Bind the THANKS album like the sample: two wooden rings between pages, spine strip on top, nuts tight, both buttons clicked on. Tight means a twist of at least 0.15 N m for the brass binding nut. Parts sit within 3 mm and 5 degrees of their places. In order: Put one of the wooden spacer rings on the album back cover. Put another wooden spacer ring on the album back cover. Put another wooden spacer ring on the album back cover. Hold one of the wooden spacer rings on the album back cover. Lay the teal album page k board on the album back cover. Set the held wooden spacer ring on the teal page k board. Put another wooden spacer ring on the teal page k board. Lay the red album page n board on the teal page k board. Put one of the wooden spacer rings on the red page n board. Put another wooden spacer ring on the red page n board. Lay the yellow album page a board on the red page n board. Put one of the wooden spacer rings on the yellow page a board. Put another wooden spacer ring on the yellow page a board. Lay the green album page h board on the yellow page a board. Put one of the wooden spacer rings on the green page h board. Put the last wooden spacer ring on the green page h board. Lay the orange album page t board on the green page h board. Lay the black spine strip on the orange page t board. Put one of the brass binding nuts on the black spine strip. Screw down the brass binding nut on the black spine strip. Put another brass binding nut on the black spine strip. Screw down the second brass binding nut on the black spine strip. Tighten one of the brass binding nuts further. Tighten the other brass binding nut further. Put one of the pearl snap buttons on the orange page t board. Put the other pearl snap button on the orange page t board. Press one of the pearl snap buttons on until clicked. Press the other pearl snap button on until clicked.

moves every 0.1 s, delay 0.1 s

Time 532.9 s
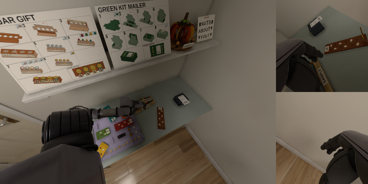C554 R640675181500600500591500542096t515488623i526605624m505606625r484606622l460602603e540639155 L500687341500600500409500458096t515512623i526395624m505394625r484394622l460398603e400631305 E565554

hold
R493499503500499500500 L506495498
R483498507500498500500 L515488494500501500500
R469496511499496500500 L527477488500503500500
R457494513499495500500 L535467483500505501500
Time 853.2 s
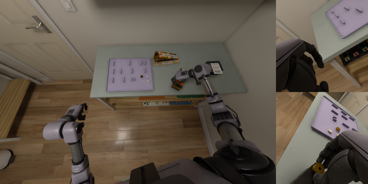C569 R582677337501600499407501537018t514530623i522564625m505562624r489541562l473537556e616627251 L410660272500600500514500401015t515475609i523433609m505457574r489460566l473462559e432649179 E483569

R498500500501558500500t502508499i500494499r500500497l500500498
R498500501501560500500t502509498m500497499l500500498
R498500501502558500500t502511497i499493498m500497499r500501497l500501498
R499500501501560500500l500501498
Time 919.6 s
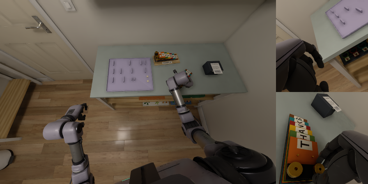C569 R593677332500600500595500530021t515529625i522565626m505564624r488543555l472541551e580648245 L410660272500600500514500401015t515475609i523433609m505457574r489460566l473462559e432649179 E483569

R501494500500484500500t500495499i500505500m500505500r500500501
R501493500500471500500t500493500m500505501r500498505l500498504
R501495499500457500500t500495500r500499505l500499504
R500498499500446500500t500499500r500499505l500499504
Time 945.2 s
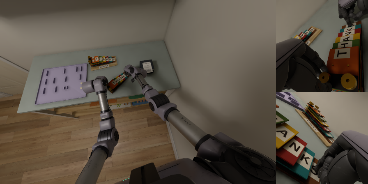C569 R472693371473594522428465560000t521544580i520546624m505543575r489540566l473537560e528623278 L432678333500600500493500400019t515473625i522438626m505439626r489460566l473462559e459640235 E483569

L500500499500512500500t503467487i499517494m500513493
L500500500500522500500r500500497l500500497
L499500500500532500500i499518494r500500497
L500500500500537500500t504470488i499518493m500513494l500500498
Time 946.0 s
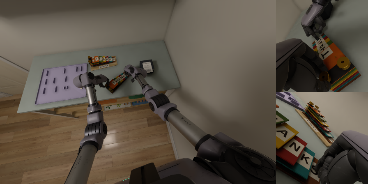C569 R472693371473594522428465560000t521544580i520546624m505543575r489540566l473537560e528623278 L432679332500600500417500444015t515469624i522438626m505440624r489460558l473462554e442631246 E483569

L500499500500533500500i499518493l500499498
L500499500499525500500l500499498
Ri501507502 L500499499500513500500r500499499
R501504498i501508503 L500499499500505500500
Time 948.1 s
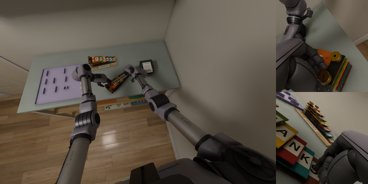C569 R472693371473594523428465560000t521544580i521549625m505543575r489540566l473537560e528623278 L432678332500600500404500471032t515476624i523430625m505430625r489460565l473463558e438620256 E483569

hold
hold
Ri500500501 L501497499500499500500
L501493498500496500500
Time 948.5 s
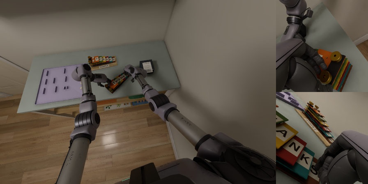C569 R472694371473594523428465560000t521544580i521548625m505543575r489540566l473537560e528623278 L432677332500600500405500470031t515476624i523430625m505430625r489460566l473462559e438620256 E483569

Ri500499500 L501493498500484500500
L500495499500472500500
L501498499500461500500
L501500499500456500500
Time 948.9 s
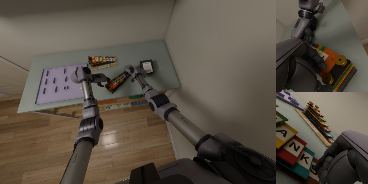C569 R472694371473594523428465560000t521544580i520548625m505543575r489540566l473537560e528623278 L432675332500600500420500440031t515476624i523430625m505430625r489460566l473462559e442631247 E483569

L501501499500453500500
L501501500500453500500
Ri500499499 L501502500500456500500
L501503500500464500500
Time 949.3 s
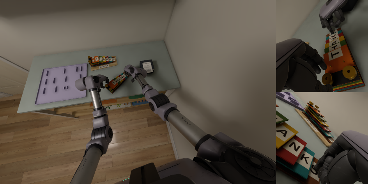C569 R472693371473594523428465560000t521544580i520548625m505543575r489540566l473537560e528623278 L432676332500600500478500402031t515476624i523430625m505430625r489460566l473462559e454639237 E483569

L500506500500476500500
Ri500503501 L501508500500489501500
Ri500503501 L500507499500496501500
Ri500497499
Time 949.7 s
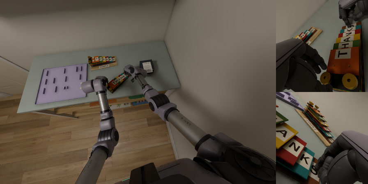C569 R472693371473594523428465560000t521544580i521549625m505543575r489540566l473537560e528623278 L432678332500600500495500400031t515476624i523430625m505430625r489460566l473462559e460641235 E483569

hold
Ri500495498
Ri500495498 Lt500499500i500501500m500501500
Ri500499499 L501501500500501500500t500496500i500504500m500504500
Ri499494497 L501502500t500496500
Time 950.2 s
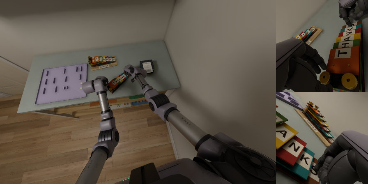C569 R472693371473594523428465560000t521544580i520548624m505543575r489540566l473537560e528623278 L432678332500600500494500400030t515476624i522431625m505430625r489460566l473462559e460641235 E483569

Ri500498499 Lt500496500i500504500m500504500
Ri499491497 Lt500496500i500504500m500504500
Ri500495498 L500500499500501500500t500501500i500504500m500504500
Ri499489495 Li500504500m500504500
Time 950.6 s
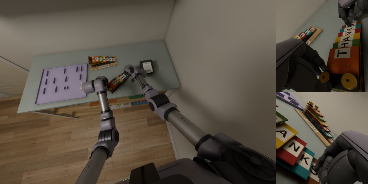C569 R472693371473594523428465560000t521544580i520547624m505543575r489540566l473537560e528623278 L432678332500600500493500400021t515472624i522436625m505436625r489460566l473462559e459641235 E483569

Ri499490496 L500500500500501500500i500505500m500504500
L501501499500503500500i500499500m500505500
Ri499490495 L501501499500512500500t500498500i500501500m500501500
L500501498499522500500t501485496i499507497m500505497r500500499l500500499
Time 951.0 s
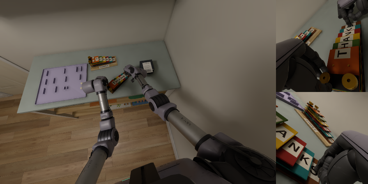C569 R472693371473594523428465560000t521544580i520544623m505543575r489540566l473537560e528623278 L432678333500600501490501401021t515474624i522438625m505439626r489460566l473462559e458640235 E483569

L499501498499531500500t502474492i499513496m500510495r500500497l500500497
Ri499493497 L500500499500537500500t502472490i499514495m500513494
Ri500495497 L500500499500541499500t502470488i499516494m500514493r500500497
Ri500494497 L500500499500541499500t502467485i499518492m500516491r500500497l500500498
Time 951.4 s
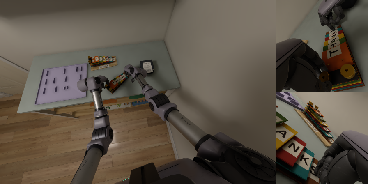C569 R472693371473594523428465560000t521543580i520540621m505543575r489540566l473537560e528623278 L432678332499600500448500415016t516470624i522439625m505440625r489460563l473462556e447636241 E483569

Ri500495497 L499500500500540499500t503463482i498520491m500518490l500500498
Ri500496497 L499500500500539500500t503462481m500519490r500500497l500500498
Ri500497498 L500499500500533500500l500499498
Ri500501500 L501499499500525500500r500499497l500499498
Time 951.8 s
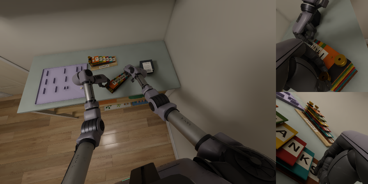C569 R472693372473594523428465560000t521544580i520539621m505543575r489540566l473537560e528623278 L432678332500600500411500455015t516469624i522440625m505440624r489460559l473462554e439625252 E483569

Ri500502501 L501500498500514499500t502466484i499518492m500517491l500499498
Lt503463481i498520491m500518490r500499498
L500500499499501500500r500499499l500499499
Lr500499499
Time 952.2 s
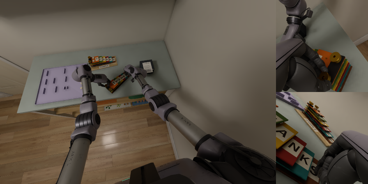C569 R472693371473594523428465560000t521544580i520540621m505543575r489540566l473537560e528623278 L432678332500600501404501471015t516469624i522440625m505440624r488459557l473461552e438621255 E483569

Lm500519490r500499499l500499499
Lt501471488i499516494m500514493
Ri500500499 Lt500490497i500505498m500505498
Ri500499500 Lt500501500i500499500m500499500r500501501l500501501
hold
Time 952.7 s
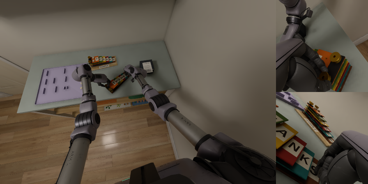C569 R472693371473594523428465560000t521544580i520541621m505543575r489540566l473537560e528623278 L432678332500600500404500471017t516470624i522439625m505439625r488457556l472460551e438620256 E483569

Ri500499500
Lt500500499i500499500m500500499
L500500500t500502500i500497500m500498500
Ri500501500 Lt500506500i501493500m500493500r500501503l500500502
Lt499506500m500492500r500501505l500501504
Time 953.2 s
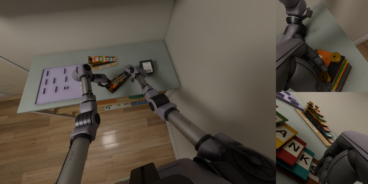C569 R472693371473594523428465560000t521544580i520540621m505543575r489540566l473537560e528623278 L432678332500600500404500471022t517473624i522436625m505437625r488459557l473461552e438620256 E483569

Lt499503500m500495500r500501506l500501505
Lr500500506l500501505
Lr500500504
Ri500499500 L501499499t499499500l500500502
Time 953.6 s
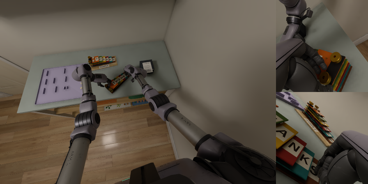C569 R472693371473594523428465560000t521544580i520540621m505543575r489540566l473537560e528623278 L432678332500600500404500471032t516477624i523430625m505430625r489460564l473462558e438620256 E483569

Lr500500501
L500500499
hold
hold
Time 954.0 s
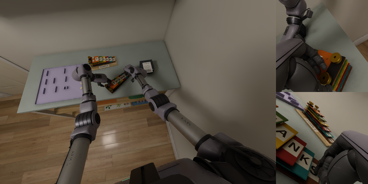C569 R472693371473594523428465560000t521544580i520540621m505543575r489540566l473537560e528623278 L432678332500600500404500471031t515477624i523430625m505430625r489460566l473462559e438620256 E483569

L500497499500499500500
L500494499500496500500
Ri500501500 L500494499500484500500
L500496499500472500500
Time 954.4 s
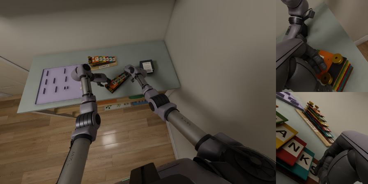C569 R472693371473594522428465560000t521544580i520540621m505543575r489540566l473537560e528623278 L432676333500600500407500463031t515477624i523430625m505430625r489460566l473462559e439624253 E483569

L501498499500461500500
L501499499500456500500
L501500499500453500500
Ri500499500 L501501499500453500500
